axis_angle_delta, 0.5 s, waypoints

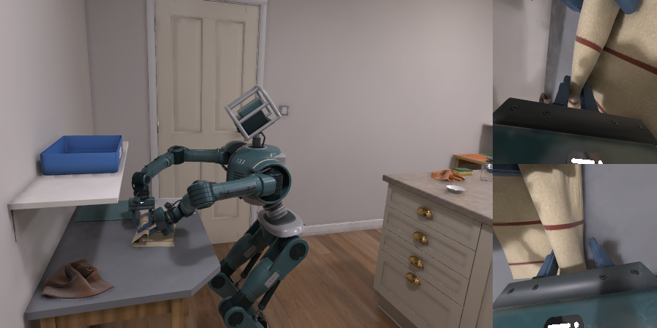R 529 -80 779, 1 10 -99, 100 -4 1, 54. L 534 37 793, 86 -13 -49, -49 2 -87, 19. Base. Camera 565 1397 1426, -32 -92 -24, -95 32 4

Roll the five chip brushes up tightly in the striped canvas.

right position: 0.0 0.0 0.0; rotation: -0.33 -0.90 -0.29 0.4; gripper: 4.5
left position: 0.1 0.0 0.1; rotation: -0.34 0.07 -0.94 0.1; gripper: 3.0
base: 0.0 0.0 0.0
